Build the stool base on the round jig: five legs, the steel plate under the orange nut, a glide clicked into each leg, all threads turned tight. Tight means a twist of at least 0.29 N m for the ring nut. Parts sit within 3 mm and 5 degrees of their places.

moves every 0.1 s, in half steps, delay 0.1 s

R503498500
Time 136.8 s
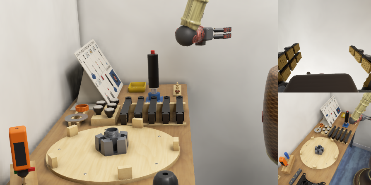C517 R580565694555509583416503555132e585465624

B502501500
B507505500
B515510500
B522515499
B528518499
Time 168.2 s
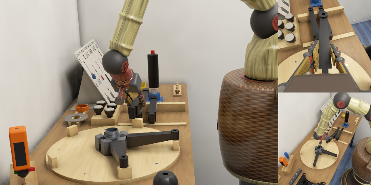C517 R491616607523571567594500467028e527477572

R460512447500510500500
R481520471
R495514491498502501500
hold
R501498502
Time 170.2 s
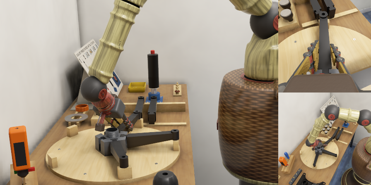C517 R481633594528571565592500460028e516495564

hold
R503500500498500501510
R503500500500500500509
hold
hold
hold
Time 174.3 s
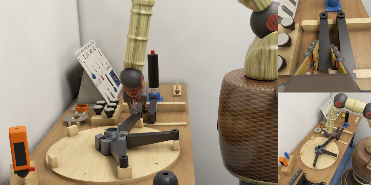C517 R494636648507568573600500491029e521489596

R503472500
R501446502
R499418496
R494404487500494500500
R471414456500480500500
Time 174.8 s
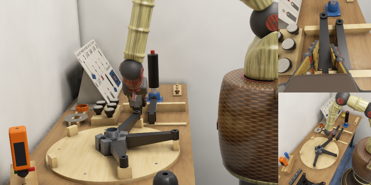C517 R494626648506568573600500491028e526480595

R451438426502468499500e532466452
R434462404503458500500e522486442
R429478395500452500500e515492443
R427480394500452500500e511494448
R428480396498452501500e511496454
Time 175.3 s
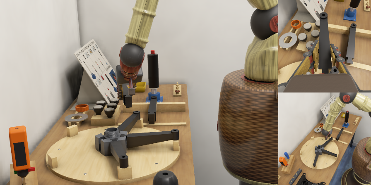C517 R478611625481568571596500527028e536469580

R429482395498450501500e512496461
R431480393498450501500e512496464
R431484393498452501500
R433490399498454501500
R452526428498466501500
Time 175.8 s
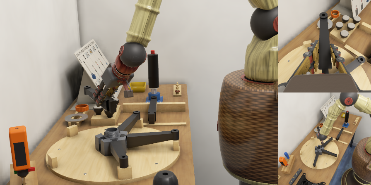C517 R460607599454568558578500562028e539468572

R472558461498480501500
R490564488500490500500
R499544498
R504522502
hold
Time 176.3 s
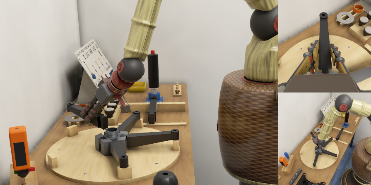C517 R452619588445568549566500575028e533477567

hold
R503496503
hold
hold
R501500502
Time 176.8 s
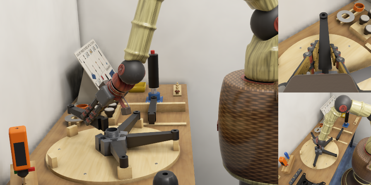C517 R452620588445568549566500575028e533478567

R503504500
R503510500
R501514502
R501520502
R504524502
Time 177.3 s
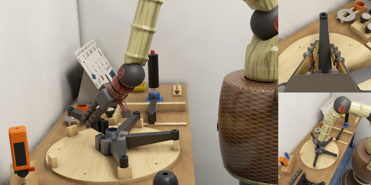C517 R452623588445568549566500575028e530481567

R504530502
R503532500
R503532500
R503526500
R504514502
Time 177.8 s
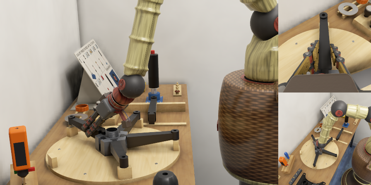C517 R452632588445568549566500575028e527487565

R503502503497500500500
R503500503
hold
R503500500499500498510
R503500500499500498509
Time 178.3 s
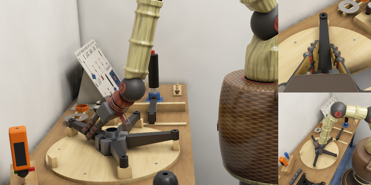C517 R452633588445568549567500575028e526489565

hold
R503500503
hold
hold
R503492500
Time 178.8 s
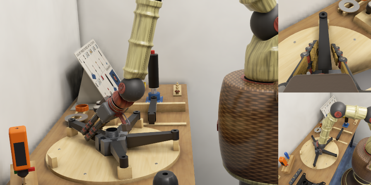C517 R452634588445568548567500575037e526489566

R503472500
R503446500
R503416503
R509402511500504500500
R530408532500514500500
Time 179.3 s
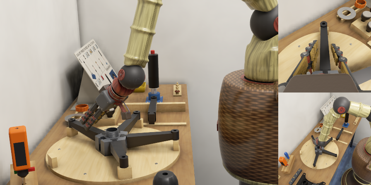C517 R452621588445568548567501575037e531480567

R553432557500526500500
R571472581502536499500
R583504595502542499500
R590520600502546499500
R591518598500546500500
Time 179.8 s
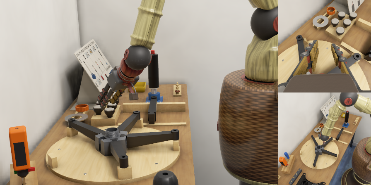C517 R469612607461569561585501553037e539469573

R594520599500546500500
R594520599502546499500
R594520599502546499500
R591520598502544499500
R586518592500542500500
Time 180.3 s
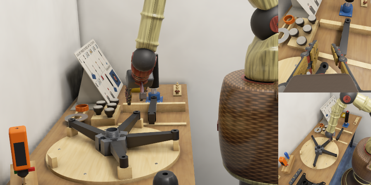C517 R493617632489569572599500515037e536471584

R577518579500538500500
R556522554502526499500
R531526531503514500500
R513518512
R505504503500502500500
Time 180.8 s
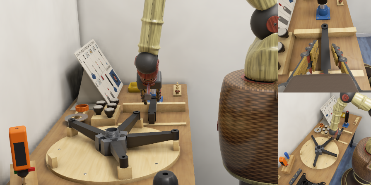C517 R508624647507569573600500490037e532476595

hold
hold
hold
hold
R501520502
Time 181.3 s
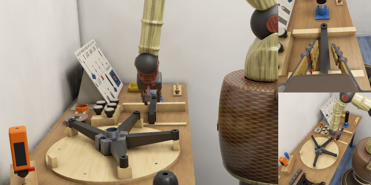C517 R508624647507569572600500490037e532476595

R501540502503500500500
R503548500
R502540499500500500500
R504526502
R503512503498500501481
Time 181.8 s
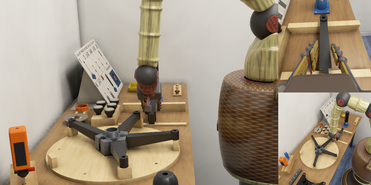C517 R508635647508568573599500490037e525486595

R504506502
R503504500
hold
hold
hold
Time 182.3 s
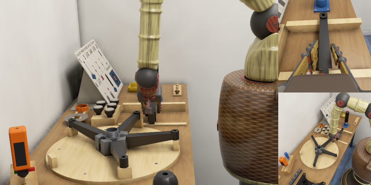C517 R508636647507568573599500490030e525487595

hold
hold
R503492500
R503472500
R501446502
